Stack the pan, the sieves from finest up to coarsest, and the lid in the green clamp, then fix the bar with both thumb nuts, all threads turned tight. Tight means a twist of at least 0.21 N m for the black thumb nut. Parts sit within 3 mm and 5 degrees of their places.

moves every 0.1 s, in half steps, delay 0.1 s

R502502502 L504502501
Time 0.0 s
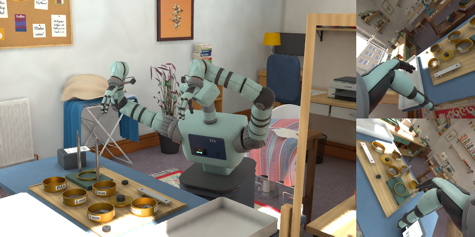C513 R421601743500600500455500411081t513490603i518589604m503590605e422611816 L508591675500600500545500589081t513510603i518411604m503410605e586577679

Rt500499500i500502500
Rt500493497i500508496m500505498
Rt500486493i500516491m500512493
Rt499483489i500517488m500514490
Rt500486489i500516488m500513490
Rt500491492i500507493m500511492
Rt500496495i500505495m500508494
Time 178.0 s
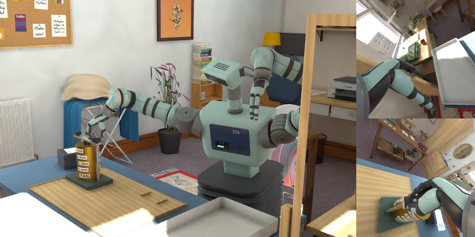C513 R413621686500600499400500500021t512523604i519556605m503557605e440596761 L563573602501600500529500596081t513510603i518411604m503410605e638563625

hold
R501500504502490500500t503523491i498485495m501492497
R501500504502480500500t501508498i499495499m500497499
R503502504500472498500t500499500i500501500m500501500
R503502504500464498500t499499500i501501500m500502500
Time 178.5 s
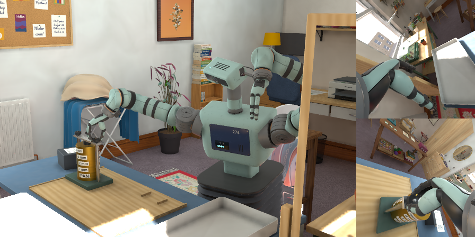C513 R413621686500600500400500494022t513523604i518557605m503557605e440595762 L563573603500600500529500596081t513510603i518411604m503410605e638563625

R503502504500444500500t499499500i501501500m500502500
R503502504500426500500t499498500i500502500m500503500
R503500504498420500500t499494500i500505500m500505500
R500500502498418500500t499494500m500503500
R500500502498418500500t499496500i499503500m501502500
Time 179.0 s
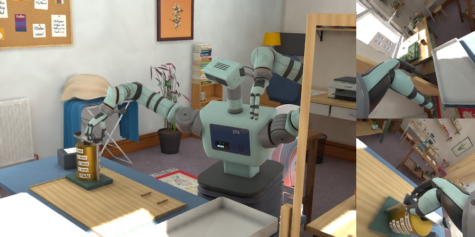C513 R413621687500600501419501442029t513519604i519561605m502561605e449586773 L563573603500600500529500596081t513510603i518411604m503410605e638563625

R500502502498418498500t500499500i499500500
R500502502498418498500
R500500500498424498500
R502500502498454500500
hold
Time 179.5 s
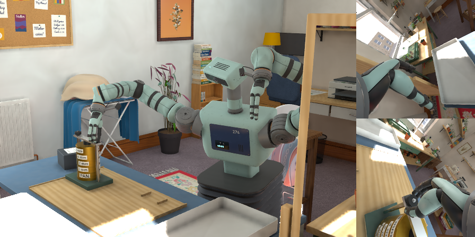C513 R413621687500600500481500402035t512516604i518563605m503563605e449586774 L563573603500600500529500596081t513510603i518411604m503410605e638563625

R505502503500498500500
hold
R502502502
Rt500503500i500497500m500498500
Rt500508500i500492500m500492500
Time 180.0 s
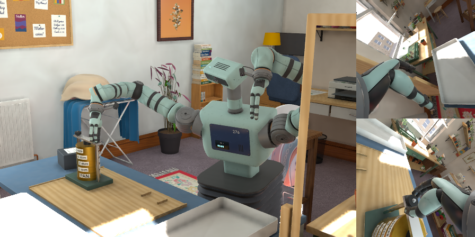C513 R413621687500600500488500401035t512516604i518562605m503563605e449586774 L563573603500600500529500596081t513510603i518411604m503410605e638563625

Rt500503500i500497500m500498500
Rt501513497i500492498m500496499
Rt502524492i499486495m500494497
Rt504531487i499480492m500491496
R504500501500502500500m500493498
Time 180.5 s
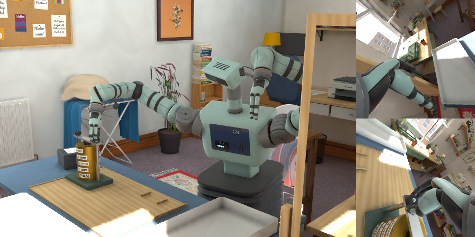C513 R413621687500600500488500401023t513522604i518557605m503557604e449586774 L563573603501600500529500596081t513510603i518411604m503410605e638563625

R504500499500512500500t504530487i500479492m500492498
R504500499500528502500
R504500501500552502500t504530487m501493498
R504500501500570500500e505496505
R504500499500578500500
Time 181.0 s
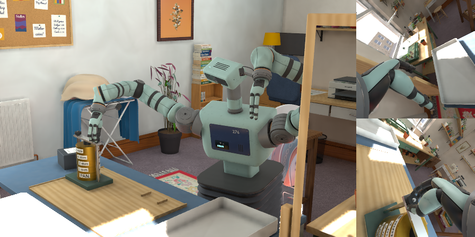C513 R413621687500600500466500406020t510523604i520556605m503555604e451584775 L563573603501600500529500596081t513510603i518411604m503410605e638563625

R502500500500576500500
R502500502498548502500t509530487m500492497
hold
hold
Rt510530487
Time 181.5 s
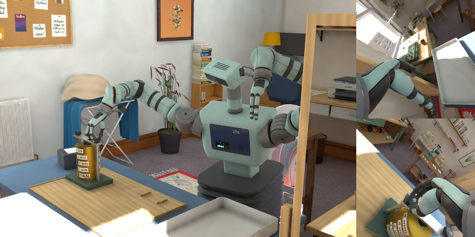C513 R413621687500600500425499434020t509523604i520555605m504555604e450585775 L563573603501600500529500596081t513510603i518411604m503410605e638563625

R502500500500498500500t508523492i497485495m500494498
R502500500500490500500t502508498i499495499m500498499
R502500502500482500500t499500500i501500500m500501500
R502500502500472500500t499499500i501501500m500502500
R504500501500466500500t499499499i501501499m500502500
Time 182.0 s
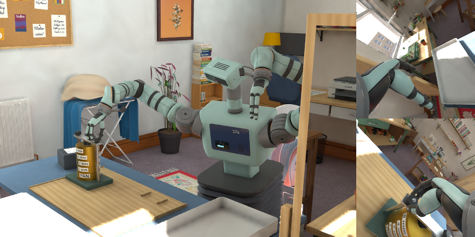C513 R413621687500600500430500429022t510521604i520557605m503556604e450584775 L563573603501600500529500596081t513510603i518411604m503410605e638563625

R504502501500462500500t499499499i500502500m500503500
R502502502500458500500t500495499i500505500m500506500
R502502502500456500500t501495500i498506500m500507500
R502502502500460500500t502496501i498503500m500504501
R500502502500476500500t502499501m500500501
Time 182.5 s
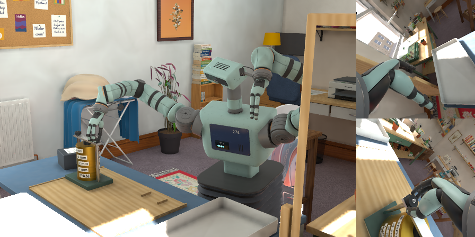C513 R413621686500600500461500408033t510517603i520562605m503562604e451585776 L563573603500600500529500596081t513510603i518411604m503410605e638563625

Rt502500501
R505502503500498500500i499500500m500499500
Rt501501500
hold
Rt500503500i500498500m500497500
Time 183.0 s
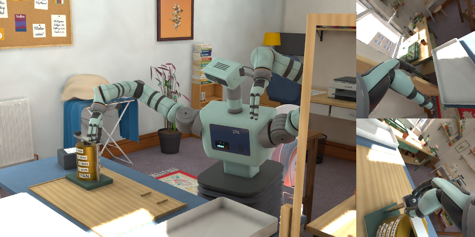C513 R413621687500600500471500404035t512515605i518562605m503562605e450585775 L563573603501600500529500596081t513510603i518411604m503410605e638563625

Rt500508500i500493500m500492500
Rt500504500i500496500m500497500
Rt501509498i500495499m500498499
Rt502519494i499490497m500496498
Rt502520494i499489497
R502500500500502502500t501514496i499492498
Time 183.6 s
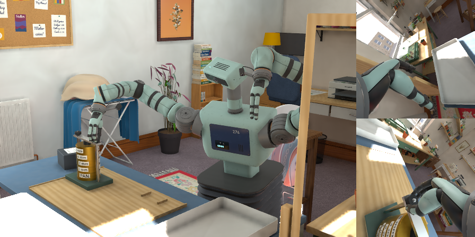C513 R413621687500600500471500404022t513522604i518557604m503557604e450585775 L563573603501600500529500596081t513510603i518411604m503410605e638563625

R502500500500514502500t501517495i500490498
R502500500500530500500t502520493i500488496m501495498
R500500502500552500500t502523492i499486496m501494498
R502502502500570500500t503527490i499485495m501493498
R502502502500578500500t503529488i499483494m500492497
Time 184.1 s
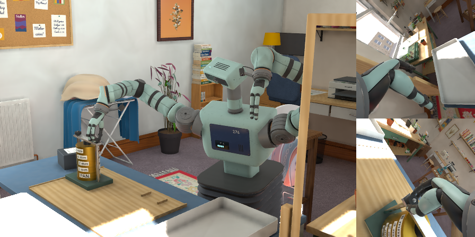C513 R413621687500600500444500417022t512523604i518556605m504557604e451584776 L563573603501600500529500596081t513510603i518411604m503410605e638563625

R500500502498574500500m500491497
R500500502498546502500t505531487i499480493m500487496
R500500502500518502500i498480493
hold
hold
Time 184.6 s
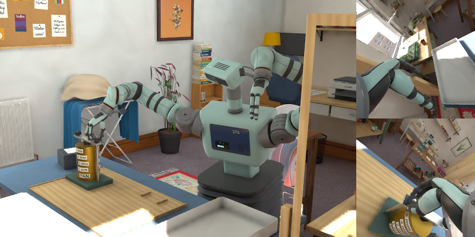C513 R413621686500600500414500449020t512523604i519555605m503556605e448587772 L563573603501600500529500596081t513510603i518411604m503410605e638563625

R501502504500488500500t503525491i499486495m500492497
R501502504500478500500t501509498i500495499m500497499
R503502504500472500500t499500500i501500500m500501500
R503502504500466500500t499499500i500501500m501502500
R502502502500460500500t499498500i500501500m501502500
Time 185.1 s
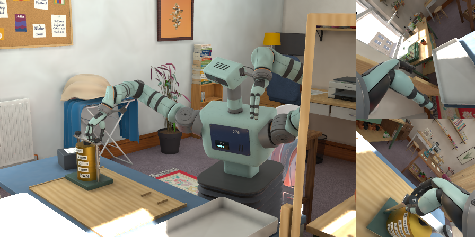C513 R413621687500600500424500435024t513521605i519557605m503557605e450585774 L563573603500600500529500596081t513510603i518411604m503410605e638563625

R502502502500458500500i500502500m500503500
R501502504500458500500t499494500i500505500m500506500
R501502504500460500500m500504500
R502502502500474500500i499503500
Rt500499500
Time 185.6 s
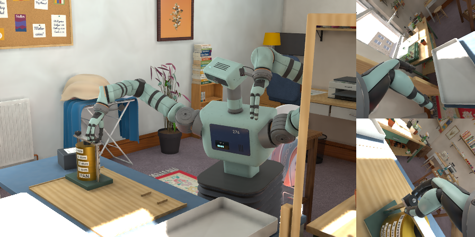C513 R413621687500600500454500411034t512515605i519562605m503563605e451584776 L563573603500600500529500596081t513510603i518411604m503410605e638563625

Rt500501500
hold
Rt500504500i500497500m500497500
Rt500509500i500492500m500492500
Rt500504500i500498500m500499500
Rt501514497i500492498m500496499
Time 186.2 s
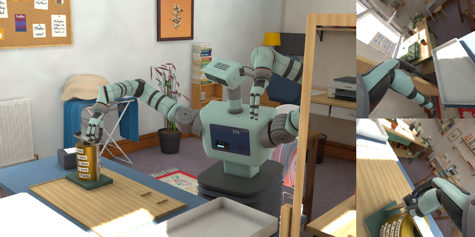C513 R413621687500600500455500411028t512519605i518559605m503560605e451584776 L563573603500600500529500596081t513510603i518411604m503410605e638563625

Rt503525491i499485495m500493497
Rt504532486i499480492m500489496
R502500502498502500500i499480493m500491497
R502500500498514500500t504531486i499479492m501491497
R502500500500532500500
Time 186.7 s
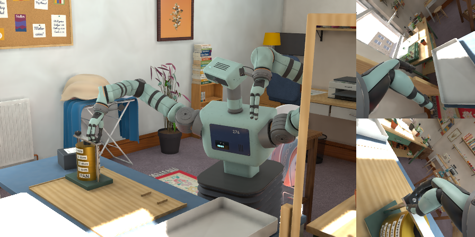C513 R413621687500600500454500411021t512523604i518557605m503556604e451584776 L563573603501600500529500596081t513510603i518411604m503410605e638563625

R502502500502562500500
R504502499502592500500
R502502502500606500500
R500502502498602502500e443566433
R500500502498564502500
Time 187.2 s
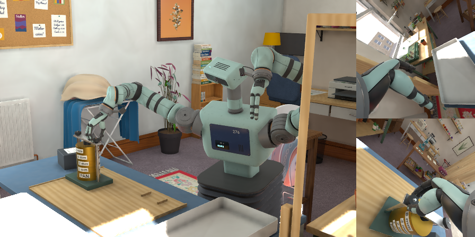C513 R413621687501600501410501457021t510524604i517557605m504557605e446589770 L563573603501600500529500596081t513510603i518411604m503410605e638563625

hold
Rt509531486m500490496
hold
Rt508524491i500485495m500492497
R501500504500492502500t502509498i500495499m500497499
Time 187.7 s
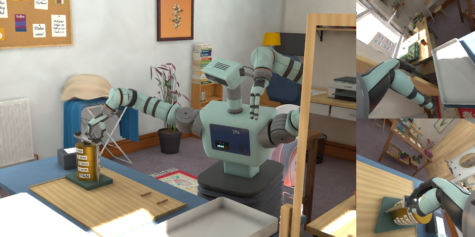C513 R413621686500600500401500484021t509523604i517556605m504557605e442594765 L563573603500600500529500596081t513510603i518411604m503410605e638563625

R503500504500480502500t499500500i500501500m500501500
R503502504500472500500t499499500m500502500
R503502504500464498500t499499500i499502500m500502500
R503502504500450498500t499498499i499502500m500503500
R503502504500436500500t500494499i500505500m500506500
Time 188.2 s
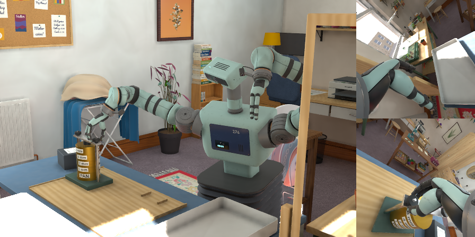C513 R413621687500600500407500464025t509521604i518559605m504559605e445590769 L563573603501600500529500596081t513510603i518411604m503410605e638563625

R502500502500430500500t502494500i500506500m500506500
R500498502498436500500t503496501m500503500
R500500502496460501500t503499501i500501500m500499500
R500502502498486500500i500498500
Rt502501500
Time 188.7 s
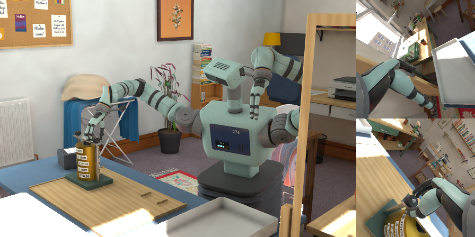C513 R413621687500600500439500421037t511515604i517565605m504564605e451583775 L563573603500600500529500596081t513510603i518411604m503410605e638563625

hold
Rt501500500
hold
R505502503
hold
R503502504
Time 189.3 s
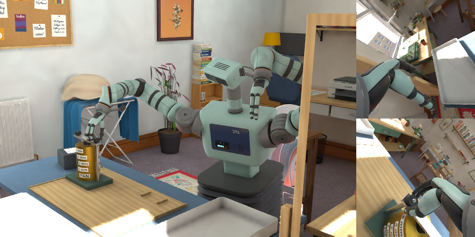C513 R413621687500600500440500420034t513516604i517563605m504563605e451583776 L563573603501600500529500596081t513510603i518411604m503410605e638563625

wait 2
Rt500503500i500498500m500498500
Rt500508500i500492500m500492500
Rt500504500i500496500m500497500
Rt501509498i500495499m500498499
Rt502520493i500488496m500495498
Rt503531487i500481493m500491497
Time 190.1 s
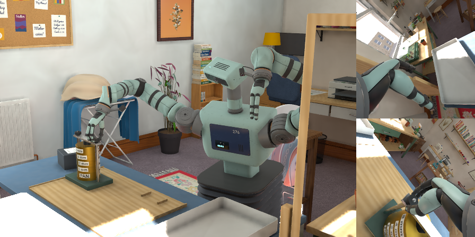C513 R413621687500600500440500420023t513522604i517558605m504558604e452583776 L563573603501600500529500596081t513510603i518411604m503410605e638563625

R502502502500502500500i500481493m500491497
R502500502500514500500t502530488i499480493m500490497
R500500502500528500500
R502502502500550500500
R502502502500570500500t503527489i499483494m501491497
R501502504500580500500t506525490i499484495
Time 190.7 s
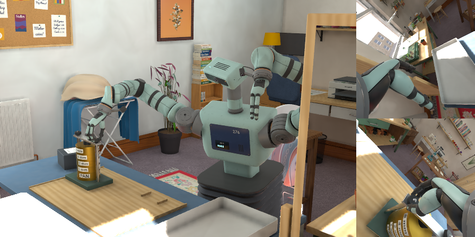C513 R413621687501600500424500435021t510524604i518556604m503557605e450584774 L563573603500600500529500596081t513510603i518411604m503410605e638563625

R499502506500576500500t508522492i499487496m501491497
R499502506500546502500t510525490i498485495m500489496
R501502506500516502500t511528489i497483494m499488496
Rt512530487i497483493m499488495
hold
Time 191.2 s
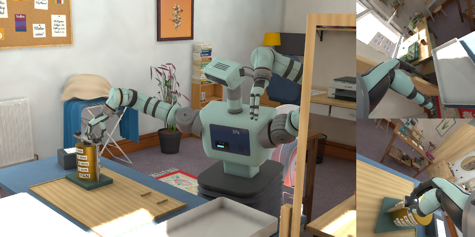C513 R413621686500600499402500480020t507524603i519555605m504558605e442595766 L563573603500600500529500596081t513510603i518411604m503410605e638563625

R499502508502500500500t509523492i499486496m500490497
R499502508502492500500t503508498i500495499m500497499
R500502510500482500500t499500500i501500500m500501500
R501502508500474500500t499499500i500501500m500502500
R501502508500464500500t499499500i500502500m500502500
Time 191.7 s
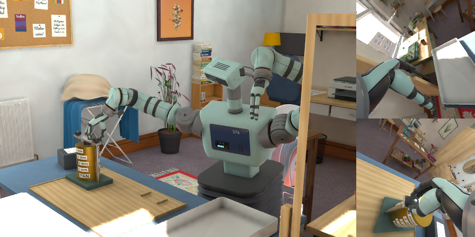C513 R413621686500600500404500473023t508522604i519556605m503559605e443593767 L563573603500600500529500596081t513510603i518411604m503410605e638563625

R501504506500440498500t499498499i500502499m500502500
R501504506500420498500t500494499i500505499m500505500e537458534
R501500504498412500500t503489500i499511500m500509500
R500498502498410500500t504491501i499512500m500506500
R500500502498408500500i499505501
